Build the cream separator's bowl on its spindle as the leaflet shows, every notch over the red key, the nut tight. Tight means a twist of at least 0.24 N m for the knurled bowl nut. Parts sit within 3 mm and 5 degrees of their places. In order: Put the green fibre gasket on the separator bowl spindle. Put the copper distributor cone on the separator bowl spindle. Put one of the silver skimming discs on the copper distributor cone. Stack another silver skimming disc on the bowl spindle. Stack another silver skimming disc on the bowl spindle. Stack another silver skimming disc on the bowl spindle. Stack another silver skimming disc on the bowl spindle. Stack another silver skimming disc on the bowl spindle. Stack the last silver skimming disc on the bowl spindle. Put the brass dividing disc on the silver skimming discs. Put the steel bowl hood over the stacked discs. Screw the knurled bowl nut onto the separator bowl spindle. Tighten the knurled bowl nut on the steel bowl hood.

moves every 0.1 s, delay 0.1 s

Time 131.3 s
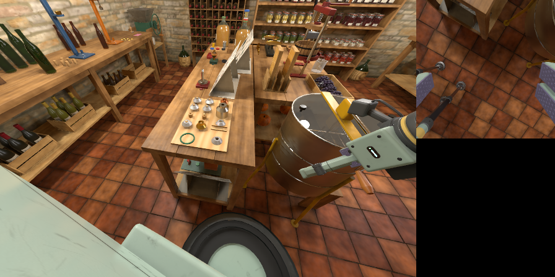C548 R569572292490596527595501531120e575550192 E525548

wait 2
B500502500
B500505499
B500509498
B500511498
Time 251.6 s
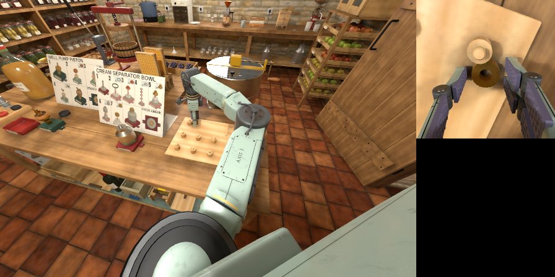C548 R483632403500600500494500600048e534573328 E478548

hold
R500500500500500500476
hold
hold
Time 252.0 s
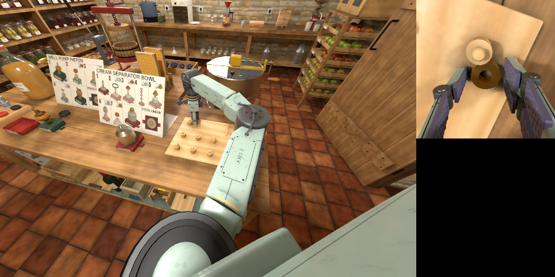C548 R484633403500600500495500600045e534573328 E478548

hold
hold
hold
hold
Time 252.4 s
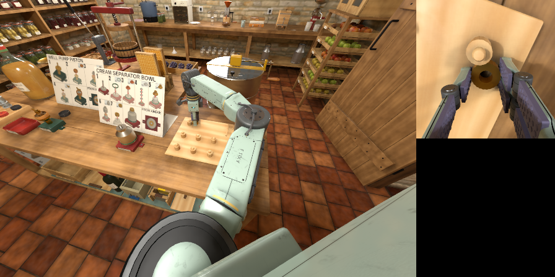C548 R484633403500600500495500600034e534573328 E478548

hold
R500491500
R499481499501499500500
R493470494502497500500
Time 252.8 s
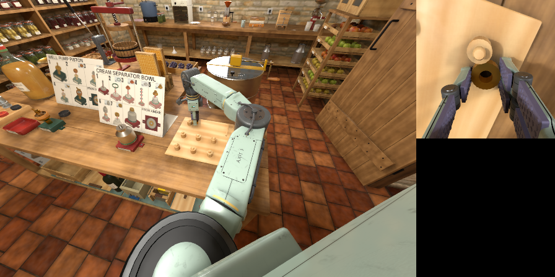C548 R483631403500600500494500600034e534573328 E478548

R486466487504494500500
R475471479507490501500
R468481473510487501500e515494491
R465486470511486501500e514495491
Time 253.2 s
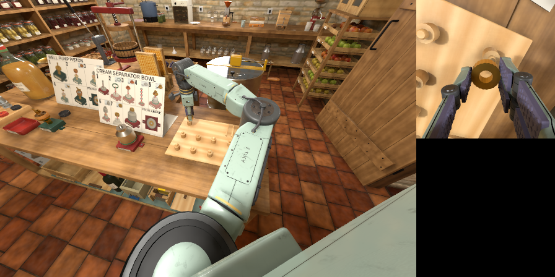C548 R476619396499600509483491598034e537566326 E478548

R465487470510486502500
R463487470509485502500
R460486471508483501500
R457484476506482499500
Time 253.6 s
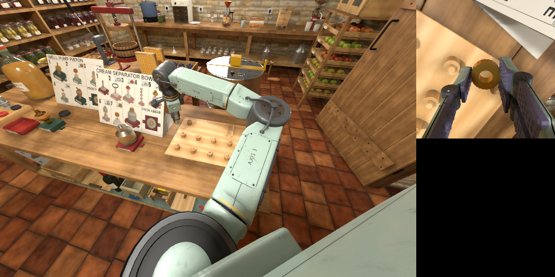C548 R458612382493597525460475588034e541562323 E478548

R455484480503482499500
R453484483500482498500
R454484487498482497500
R455483490497482496500
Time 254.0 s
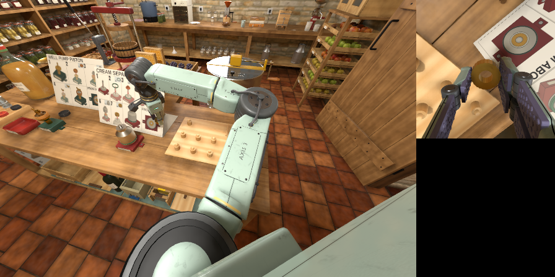C548 R441606376490596525440474576034e533559326 E478548

R455484491497482496500
R455486490497482497500
R457489491496483496500
R460494491495484495500
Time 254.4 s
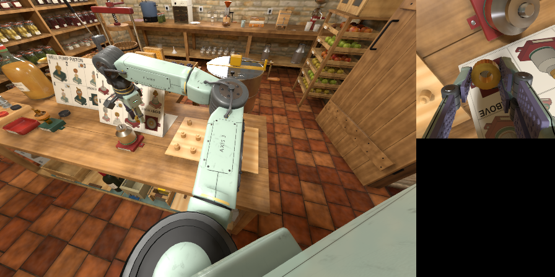C548 R420600371491598516419483556034e510555333 E478548

R462499491494484495500
R466504493493486495500
R471506494493488494500
R479507495495491495500
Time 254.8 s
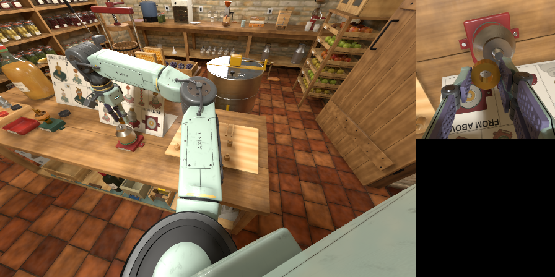C548 R407600368496600505409494541034e495556334 E478548

R487505496497493497500
R494502499498497499500
hold
R500500500500500500500
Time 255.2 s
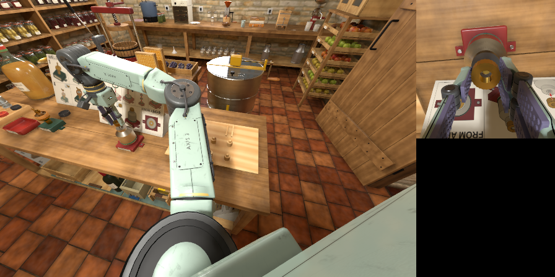C548 R402602367500600500406500534034e485557334 E478548

hold
R500500500
R500504501
R500508501
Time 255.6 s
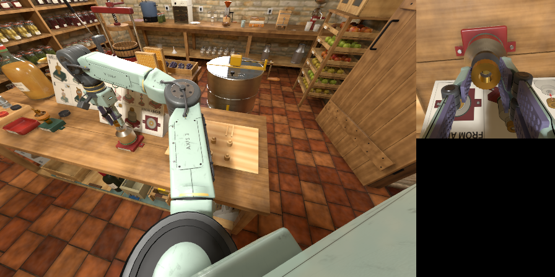C548 R402602367499600500406499534034e485557334 E478548

R500509500
R500508500
R500505500
R500502500
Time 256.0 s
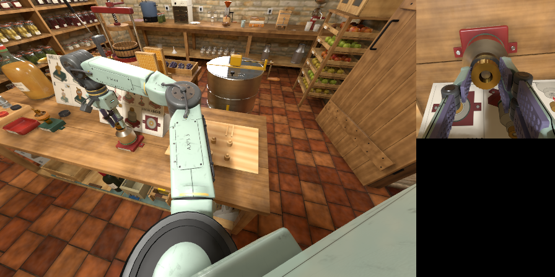C548 R402605368500600500406500534034e485559334 E478548

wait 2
R500502500500522500500
R500502500500543500500
R500502500500553500500
R500502500500555500500
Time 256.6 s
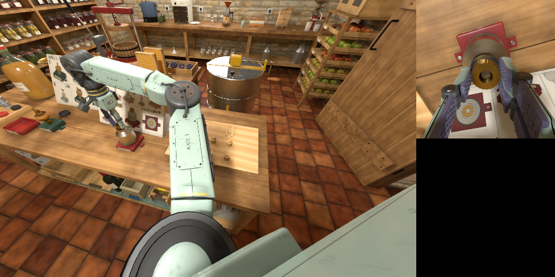C548 R402606368500600501419500559034e485558334 E478548

R500502500500555500500
R500502500500555500500
R500502500500555501500
R500502500500554501500
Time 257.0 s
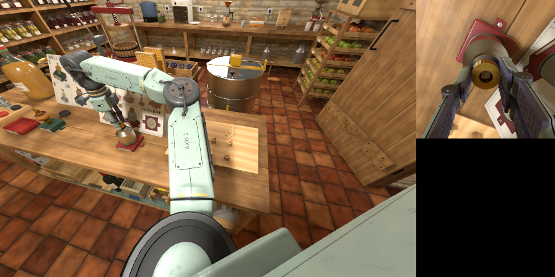C548 R402606367500600500496500600034e485555333 E478548

R500502500500553500500
R500502500500554500500
R500502501500554500500
R500502501500555500500
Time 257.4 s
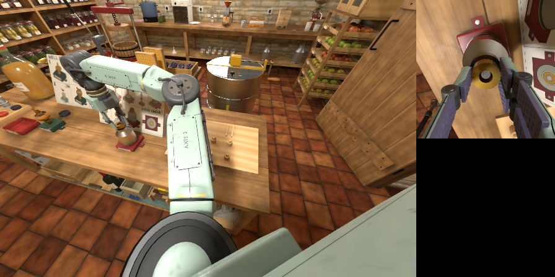C548 R402606367500600501559500581034e485553333 E478548

R500502501500554500500
R500502501500553500500
R501502501500554501500e501497500
R501502501500554501500
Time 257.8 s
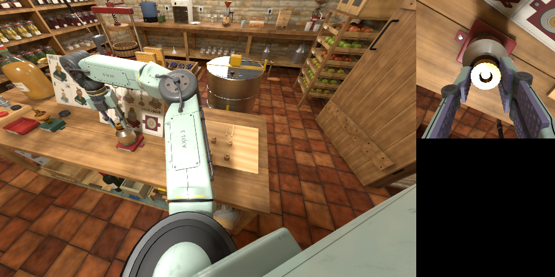C548 R402606367500600501600500507034e485550332 E478548

R501502501500555501500
R501502500500554501500
R501502500500554501500
R501502500500554500500e501502501
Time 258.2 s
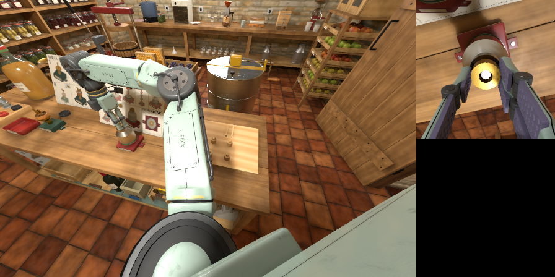C548 R402606367500600500581500442034e484548331 E478548

R501502500500555500500
R501502500500551500500
R501502500500532500500
R501502500500513500500
